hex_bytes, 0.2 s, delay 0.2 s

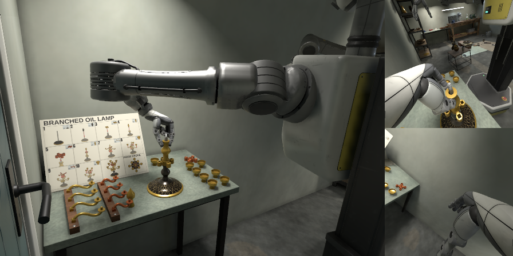R 441 142 1169, 6 100 2, -55 2 83, 104, tips 9 -10 133, 25 112 135, 7 113 135, -11 113 131. L -93 340 916, 17 91 -38, -91 0 -41, 7, tips 16 -34 134, 17 -66 135, 8 -49 68, -11 -46 60. Base. Camera 543, 1 28 96, 100 -5 0

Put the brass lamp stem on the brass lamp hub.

80080080080080080000080080080080080080080080080080080080080A7FC806800800800F378008BE8347E6747840800800800800800800800800800
